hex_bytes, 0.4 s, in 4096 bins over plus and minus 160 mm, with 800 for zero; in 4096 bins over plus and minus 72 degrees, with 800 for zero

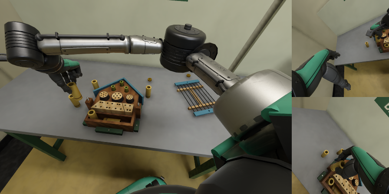R -265 307 316, 0 100 -2, -24 2 97, 22, tips 15 29 124, 23 64 125, 6 68 125, -10 42 59, -21 41 53. L -464 108 89, 0 100 0, 32 0 -95, 96, tips 15 12 123, 21 -106 124, 4 -106 125, -13 -107 122, -28 -104 102. Base. Head -28 43. Camera 504, 3 74 67, 100 -5 0

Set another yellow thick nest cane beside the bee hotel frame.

BB77ACA31800800800EF480081C7F58027F37F68007F38008018057EC7FB8047F4800800800800800800000800800800800800800800800800800800800800800800800800800800800
